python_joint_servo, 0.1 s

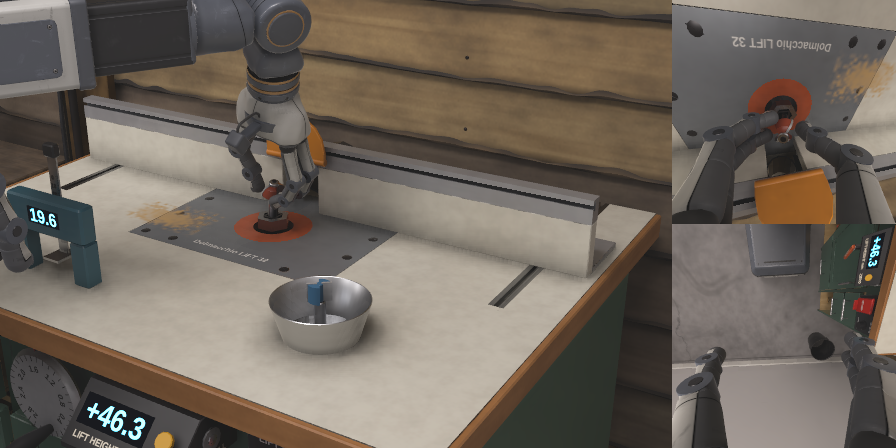R joints -24 115 100 0 -115 -66, 484 20 257, 0 0 -100, 0 100 0, 126, tips 0 -75 146, 12 74 147, -12 74 147. L joints 58 90 85 -19 -86 -58, 260 657 58, -23 23 -95, -97 -2 23, 21, tips 0 21 145, 12 -14 146, -12 -20 147. Torso joints 676. Camera 950 -250 504, -50 77 -40, 84 54 -1
right.servo_j([-0.411, 2.000, 0.100, 0.000, -2.001, -1.160])
right.gripper.move(0.126)
right.move_thumb(0.000, -0.075, 0.146)
right.move_index(0.012, 0.074, 0.147)
right.move_middle(-0.012, 0.074, 0.147)
left.servo_j([1.018, 1.578, 0.085, -0.323, -1.501, -1.014])
left.gripper.move(0.021)
left.move_thumb(0.000, 0.021, 0.145)
left.move_index(0.012, -0.014, 0.146)
left.move_middle(-0.012, -0.020, 0.147)
torso.move(0.676)

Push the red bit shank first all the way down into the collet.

left.servo_j([1.016, 1.575, 0.084, -0.324, -1.499, -1.011])
left.gripper.move(0.007)
left.move_thumb(0.000, 0.010, 0.141)
left.move_index(0.012, -0.008, 0.144)
left.move_middle(-0.012, -0.010, 0.143)
